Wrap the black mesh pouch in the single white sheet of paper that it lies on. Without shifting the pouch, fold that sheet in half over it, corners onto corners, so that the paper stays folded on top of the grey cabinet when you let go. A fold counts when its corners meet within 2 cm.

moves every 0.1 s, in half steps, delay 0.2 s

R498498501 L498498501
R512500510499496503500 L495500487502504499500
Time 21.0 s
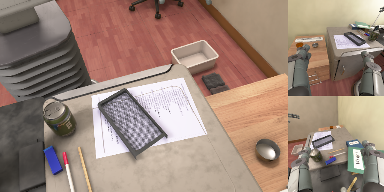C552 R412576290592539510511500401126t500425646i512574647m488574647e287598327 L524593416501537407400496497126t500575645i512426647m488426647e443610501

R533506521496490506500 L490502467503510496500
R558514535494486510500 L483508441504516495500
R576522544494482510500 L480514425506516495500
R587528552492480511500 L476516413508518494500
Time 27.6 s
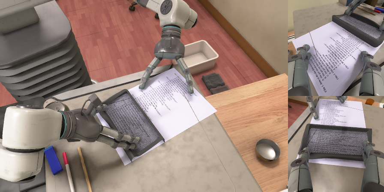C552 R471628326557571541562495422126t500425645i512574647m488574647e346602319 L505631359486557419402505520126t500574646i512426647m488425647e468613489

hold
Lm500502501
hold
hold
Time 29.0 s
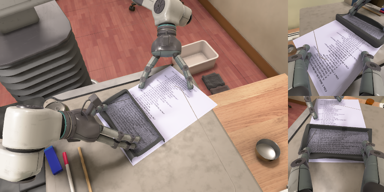C552 R471628326557571541562495422126t500425645i512574647m488574647e347602319 L505631361495557418401506511126t500575646i512426647m488426647e465613491

hold
hold
Lt500500499
hold
hold
Lm500501500
Lt500500501
Lt500499501
L496506502
hold
Lm500501500
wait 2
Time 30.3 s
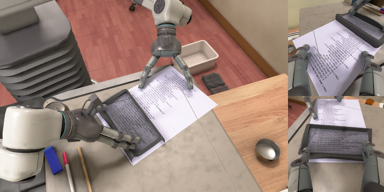C552 R471628326557571541562495422126t500425645i512574647m488574647e347602319 L505631361494557418401506511126t500575645i512426647m488426646e465613491

Lm500501501
hold
hold
Lt500500501
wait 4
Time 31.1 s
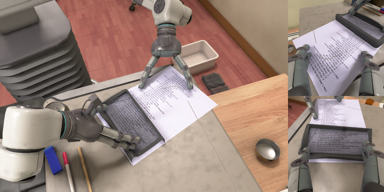C552 R471628326557571541562495422126t500425645i512574647m488574647e347602319 L505631361494557418401506511126t500575646i512426647m488426647e465613491

Lt500500499
hold
Lm500502500
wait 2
Lm500502501
hold
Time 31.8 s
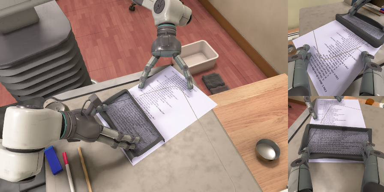C552 R471628326557571541562495422126t500425645i512574647m488574647e347602319 L505631361494557418401506511126t500576645i512426647m488426646e465613491

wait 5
Lt500499501
hold
hold
Lm500502501
Lt500499500
hold
hold
hold
hold
Lm500503502
hold
hold
hold
Lt500498501
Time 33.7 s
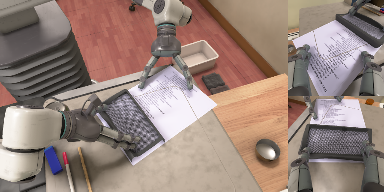C552 R471628326557571541562495422126t500425645i512574647m488574647e347602319 L505631361495557418401506511126t500575645i512426647m488426647e465613491

Lm500503501
Lm500503500
hold
hold
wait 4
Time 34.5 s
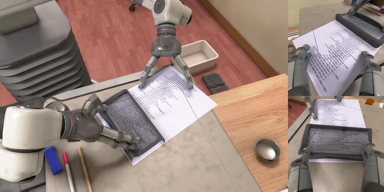C552 R471628326557571541562495422126t500425645i512574647m488574647e347602319 L505631361494557418401506511126t500575645i512426647m488426646e465613491

hold
hold
Lm500503502
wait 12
Lm500504500
hold
hold
hold
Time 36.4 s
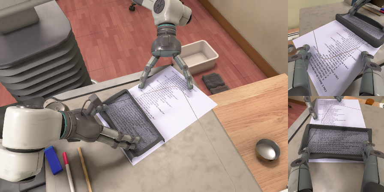C552 R471628326557571541562495422126t500425645i512574647m488574647e347602319 L505631361494557418401506511126t500575645i512426647m488426646e465613491

hold
Lm500504502
hold
hold
Lm500504502
hold
hold
Lm500504502
hold
hold
hold
Lm500503502
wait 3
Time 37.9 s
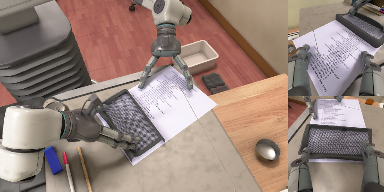C552 R471628326557571541562495422126t500425645i512574647m488574647e347602319 L505631361495557418401506511126t500575646i512426647m488426647e465613491

hold
Lt500498500m500503501
hold
hold
Lt500498501m500503500
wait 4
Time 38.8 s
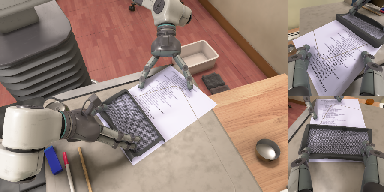C552 R471628326557571541562495422126t500425645i512574647m488574647e347602319 L505631361495557418401506510126t500575645i512426647m488426646e464613491

hold
hold
Lm500504502
hold
hold
Lt500497502
hold
hold
Lt500497501
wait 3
R499496503499494498500
R502496504499488498500
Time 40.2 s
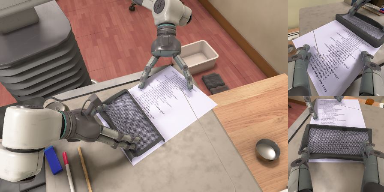C552 R471628326557571541562495422126t500425645i512574647m488574647e347602319 L505631361494557418401506511126t500575646i512426647m488426647e465613491

R504498503500486500500
R505498502500488500500
R501498502500492500500
hold
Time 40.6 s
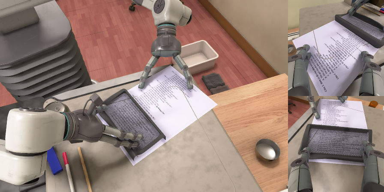C552 R472628326555571545567495426126t500425645i512574647m488574647e349601319 L505631361494557418401506511126t500575646i512426647m488426647e465613491

R498498501 Lt500498501
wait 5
Lt500498500
hold
hold
Lt500498501
hold
hold
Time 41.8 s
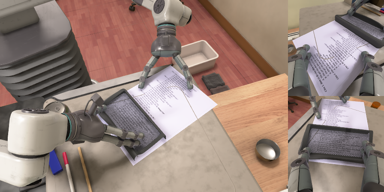C552 R472628327553571547570495429126t500425645i512574647m488574647e350601319 L505631361495557418401506511126t500575645i512426647m488426647e464613491

hold
hold
Lt500497501
hold
hold
hold
Lt500496502
hold
hold
hold
hold
hold
Lm500505502
hold
hold
hold
hold
hold
Lt500497501
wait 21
Lm500505501
hold
hold
Lt500496502m500505502
hold
hold
hold
hold
Lt500497501
hold
hold
hold
hold
Lt500498501
Lm500505503
hold
Lt500498500
hold
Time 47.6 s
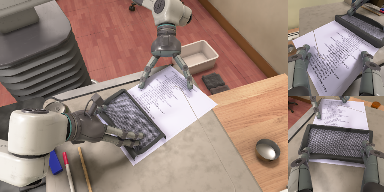C552 R472628327553571547570495429126t500425645i512574647m488574647e350601319 L505631361494557418401506511126t500575646i512426647m488426647e465613491

hold
Lm500504501
Lt500498501
hold
Lm500504501
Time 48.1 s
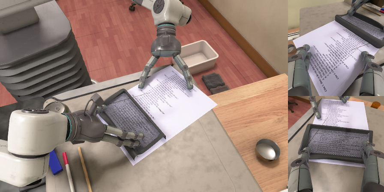C552 R472628327553571547570495429126t500425645i512574647m488574647e350601319 L505631361495557418401506510126t500575645i512426647m488426647e464613491

hold
hold
Lt500497501
hold
Lt500497502
Lt500496502
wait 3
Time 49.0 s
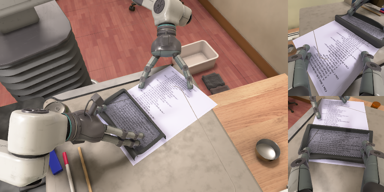C552 R472628327553571547570495429126t500425645i512574647m488574647e350601319 L505631361494557418401506511126t500575646i512426647m488426647e465613491

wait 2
R502498499 L498504501
R505498497 L498502501t500497501
R505504497 L498494501
R502510499 L499486503500502500500
R498512501 L501486511500514500500
R496508500 L506490517501526502500t500502500m500499500
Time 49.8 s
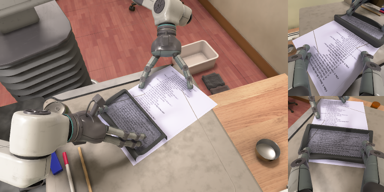C552 R473629326553571547570495429126t500425645i512574647m488574647e351600319 L505631361494558419401506511126t500574646i512426647m488427647e465613491

R496508500 L511494521501532502500t500503499m500497499
L512496523499534503500
L512496523499534503500m500498499
L511498521501532502500
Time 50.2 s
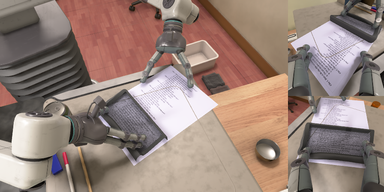C552 R473630326553570547570495429126t500425645i512574647m488574647e351601319 L506629364482558421403504525126t500574646i512426647m488428648e470610491

L507504514502526504500
L505508509502518504500
L499506503502508504500
L492502497
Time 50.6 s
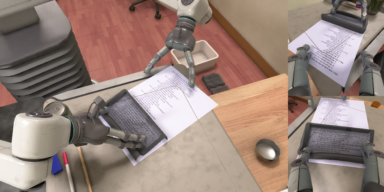C552 R473630326553570547570495429126t500425645i512574647m488574647e351601319 L508629368465558426410503544126t500575646i512426647m488426647e478608489

L482502491
L477502485e495510489
L475502481500494500500
L474502480500488500500
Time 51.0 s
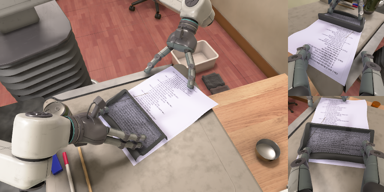C552 R473630326553570547570495429126t500425645i512574647m488574647e351601319 L508630368460557428413502549126t500575646i512426647m488424646e479607488

L476502479501478502500m500503502
L480502479503470501500m500504502
Rt500501501 L485502479501466502500m500505502
L490500480500466500500m500506503
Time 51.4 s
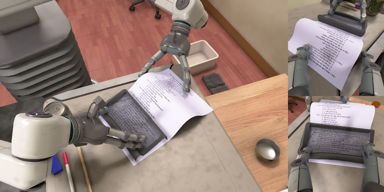C552 R473630326553570547570495429126t500424645i512574647m488574647e351601320 L504630365465557426411503545126t500575646i512426647m488423645e475610488

L506496495495478496500m500507503
Rt500501500 L528492511489490492500m500507503
L558490526484498495500
L580494533484500499500m500499499e493510490
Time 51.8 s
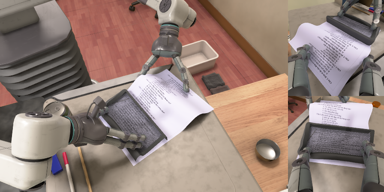C552 R473630326553570547570495429126t500425646i512574647m488574647e351601320 L503630361484557420403505523126t500575646i512426647m488426647e469611490

L596496525489500501500m500497499e517510476
L595496505m500497498
L590490474m500498499
L579486448
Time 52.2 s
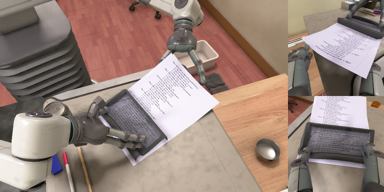C552 R473630326553570547570495429126t500425645i512574647m488574646e351601319 L518629366485549414403509522126t500575646i512426647m488428648e468612489

L552470435
L527454434
Rt500502501 L490448445
L460456457e511500481
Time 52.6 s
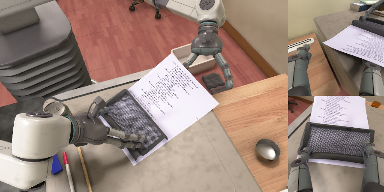C552 R473630326553570547570495429126t500424645i512574647m488574647e351601319 L534627358485549414403508522126t500575646i512426647m488426647e482611478

L441478467
L435500470
R498504501 L437516474
R498498501 L445520476
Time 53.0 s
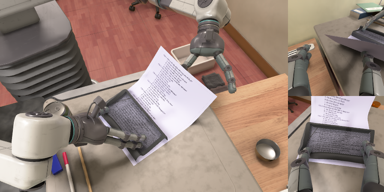C552 R473630326553570547570495429126t500425646i512574647m488574646e351601319 L529619348485549414403509522126t500575646i512426647m488426647e485610474

R496480502 L467520483504500500500
R499458503500502500500t500501500 L487518491510500497500
R510436511502510495500 L498514496508500498500
R526434525504516491500t500499499 L500510500
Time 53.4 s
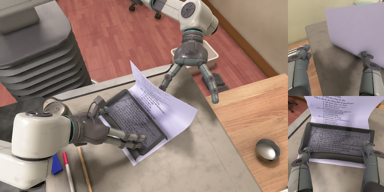C552 R473629326553571547570495429126t500426646i512574647m488574646e351600319 L518623343485550415403508522126t500575646i512426647m488426647e483612474

R550452544504514491500 L498506501
R572474558 L498502501
R574500557t500499500e572494531
R563514549
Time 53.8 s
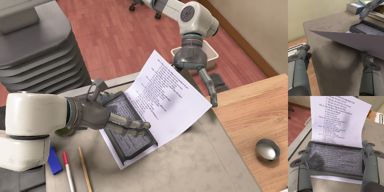C552 R479617330560567544564494423126t500426645i512574647m488574647e353599319 L519626342486553416403508522126t500575646i512426647m488426647e484612473

R539526532
R517526516
R503516505
hold
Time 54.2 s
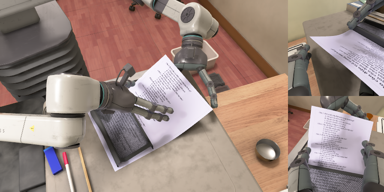C552 R492620340560567544563494423126t500425645i512574647m488574647e365598324 L519627342486553416403508522126t500575646i512426647m488426647e484612473

R498496501
hold
hold
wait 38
R493500495502508499500 L509500518
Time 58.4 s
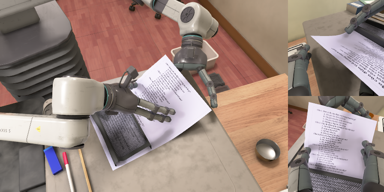C552 R493622341560567544563494423126t500425645i512574647m488574647e365599325 L519627342486553416403508522126t500575646i512426647m488426647e484612473

R488502490504518498500 L523504536e493500513
R486504489503522496500 L532506544
R486504489504520494500 L531504543
R487516493504514494500 L524502535
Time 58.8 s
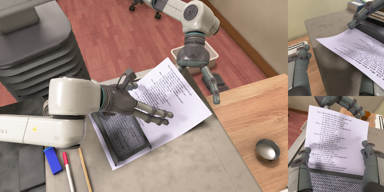C552 R492623339564566540557494418126t500425645i512574647m488574647e363600325 L522628347486553417403508522126t500575646i512426647m488426647e483612475

R488528495504506494500 L515500524
R493532499 L509500518
R495528498 L505498513
R498516501 L502498508496500500500
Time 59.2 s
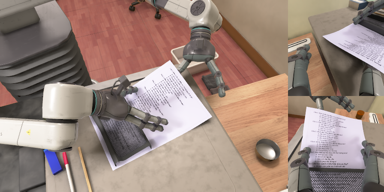C552 R490627338570562536550494413126t500425645i512574647m488574647e357604326 L527628353486553416403508522126t500575646i512426647m488426647e482611479

R498510501 L501496506494500501500
R499504503502498499500 L500496504494500501500
R502504504 L503496505494500501500
R510502511500492500500 L509498509
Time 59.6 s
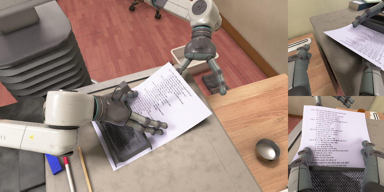C552 R490631338570562536550494414126t500424645i512574647m488574647e356606327 L528629355486551415403508522126t500575646i512426647m488426647e481611480

R518502518498486501500 L516496514
R525502523500482500500 L522494516
R523502524500482500500 L523494518
R519502520500486500500t500501501m500499501 L516494514
